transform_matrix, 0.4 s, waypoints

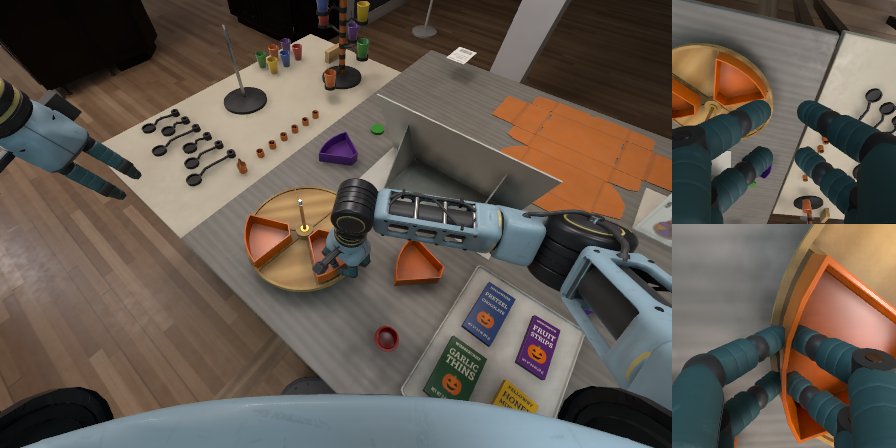R 392 -20 81, 3 4 -100, 67 74 5, 0, tips 18 -4 130, 19 9 130, -19 6 130, -19 -7 130. L 412 330 339, 22 -13 -97, 50 87 -1, 16, tips 19 16 131, 19 -16 131, -19 -16 131, -19 16 131. Base. Head 0 57. Camera 123 1 658, 54 0 -84, 0 -100 0
right matrix: -0.745 0.667 0.028 0.392 0.667 0.744 0.040 -0.020 0.006 0.049 -0.999 0.081; gripper: 0.000; thumb: 0.018 -0.004 0.130; index: 0.019 0.009 0.130; middle: -0.019 0.006 0.130; ring: -0.019 -0.007 0.130
left matrix: -0.838 0.497 0.225 0.412 0.479 0.868 -0.135 0.330 -0.262 -0.005 -0.965 0.339; gripper: 0.016; thumb: 0.019 0.016 0.131; index: 0.019 -0.016 0.131; middle: -0.019 -0.016 0.131; ring: -0.019 0.016 0.131
base: 0.000 0.000 0.000
head: -0.001 0.994

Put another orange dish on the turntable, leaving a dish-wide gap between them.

right matrix: -0.748 0.663 0.031 0.392 0.664 0.747 0.042 -0.020 0.005 0.051 -0.999 0.073; thumb: 0.018 0.022 0.113; index: 0.020 -0.032 0.095; middle: -0.019 -0.037 0.082; ring: -0.018 0.031 0.100
left gripper: 0.017; index: 0.019 -0.017 0.131
head: -0.003 0.994
